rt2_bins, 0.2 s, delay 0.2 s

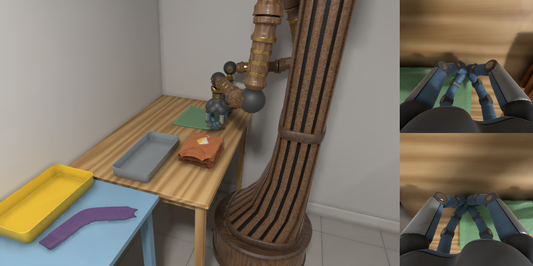R 335 -291 828, 0 0 -100, 71 70 0, 12, tips 0 -16 176, 15 -1 175, 1 15 175, -14 0 175. L 337 -44 828, 0 0 -100, -70 71 0, 7, tips 0 12 174, 10 -1 174, 2 -15 175, -13 3 174. Base. Camera -57 1404 1580, 28 -84 -47, -94 -33 2

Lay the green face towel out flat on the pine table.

0 126 126 127 128 128 128 214 128 125 129 133 128 130 128 133 129 123 128 130 126 130 128 128 128 128 217 128 131 129 132 128 129 128 124 129 123 128 129 128 128 128
